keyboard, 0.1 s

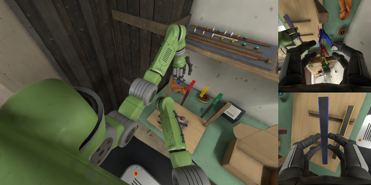R 216 692 335, 37 92 11, -42 27 -86, 17, tips 18 -17 147, 18 16 146, -18 16 147, -18 -17 147. L 267 447 504, 40 91 -12, 66 -20 73, 46, tips 19 31 147, 18 -31 147, -18 -30 147, -18 31 147. Base. Camera 788, -1 76 64, 100 1 0

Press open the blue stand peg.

R> r1 w1 q1 l1 x15 L> d1 f3 x1
